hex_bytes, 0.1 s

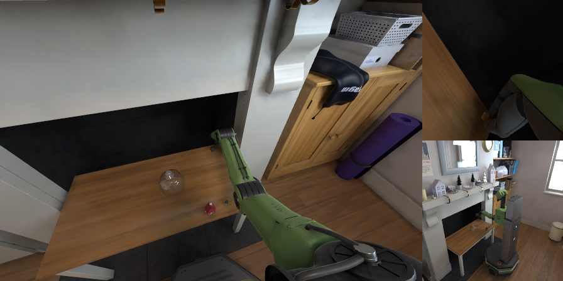R 48 639 613, 25 95 20, -50 -5 86, 2, tips 14 34 124, 16 57 126, 6 44 67, -10 42 59. Base. Head -14 45. Camera 690, 0 70 71, 100 0 0

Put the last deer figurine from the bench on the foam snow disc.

7F176E7807FD819831FFF800800800800800800800800800800800800800800800800800
